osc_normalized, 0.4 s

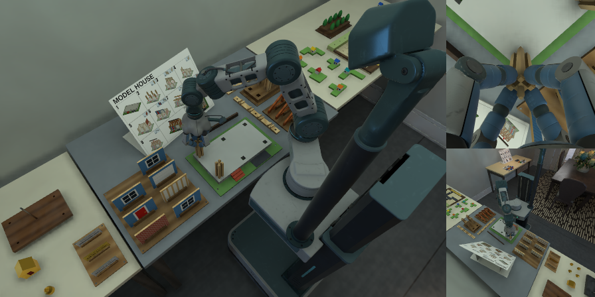R 444 194 932, 0 1 -100, 0 100 1, 18, tips 0 -18 156, 19 0 156, 0 18 156, -18 0 157. Base. Camera -113 533 1819, 43 -36 -82, -64 -76 0

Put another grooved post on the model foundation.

[-0.001, 0.000, 0.002, 0.000, 0.000, 0.000, 0.66, 0.000, -0.074, 0.021, 0.111, 0.000, 0.045, 0.000, 0.116, 0.050, -0.122, 0.000, 0.050, 0.000, 0.000, 0.000]
